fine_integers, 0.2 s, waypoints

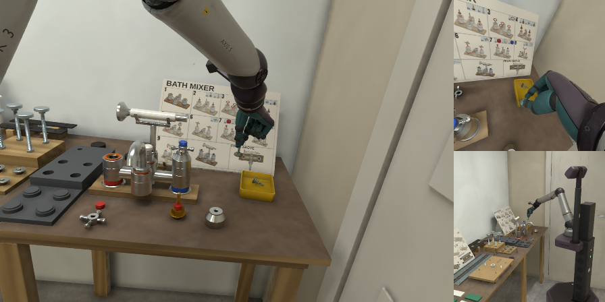R 688 -149 177, 13 23 -97, 93 -37 3, 0, tips 14 39 124, 16 54 125, 7 45 63, -10 42 56, -21 41 51. Base. Camera 35 -284 407, 90 23 -36, 29 -95 12
68826,-14891,17736,-24853,-16832,-3542,0,1446,3876,12428,1645,5448,12540,673,4462,6304,-990,4241,5619,-2149,4110,5099,0,0,0

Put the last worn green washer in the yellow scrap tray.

74128,-18482,11736,-24905,-16901,-3599,0,1578,5022,12047,1813,4352,12143,672,4465,6297,-1002,4268,5607,-2081,4064,5139,-13,-72,-2
